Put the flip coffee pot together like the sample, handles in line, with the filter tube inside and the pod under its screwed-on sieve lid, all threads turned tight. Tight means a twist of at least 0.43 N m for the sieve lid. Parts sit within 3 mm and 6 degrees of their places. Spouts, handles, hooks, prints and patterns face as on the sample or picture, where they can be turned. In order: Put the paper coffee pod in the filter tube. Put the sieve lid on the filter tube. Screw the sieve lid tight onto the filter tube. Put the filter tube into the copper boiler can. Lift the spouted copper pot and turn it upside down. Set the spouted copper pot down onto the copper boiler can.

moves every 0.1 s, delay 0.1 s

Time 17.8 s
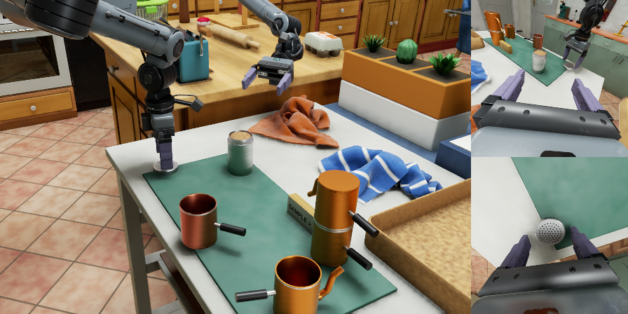C528 R457636492500600499527499404077e433532432 L519605541456524413411500545094e495550648

R501512500
R500506499
R500503500
R500502500
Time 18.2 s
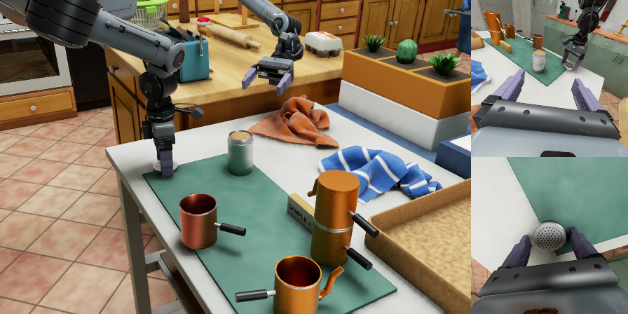C528 R458640491500600500527500404077e433535432 L519605541456524413411500545094e495550648

hold
hold
R500500500500500500475
hold
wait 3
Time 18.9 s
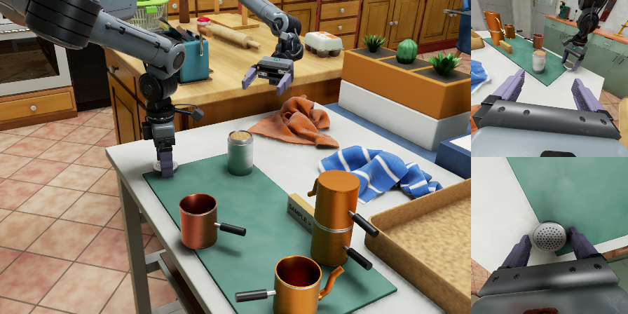C528 R457640491500600500527500404066e433535432 L519605541456524413411500545094e495550648

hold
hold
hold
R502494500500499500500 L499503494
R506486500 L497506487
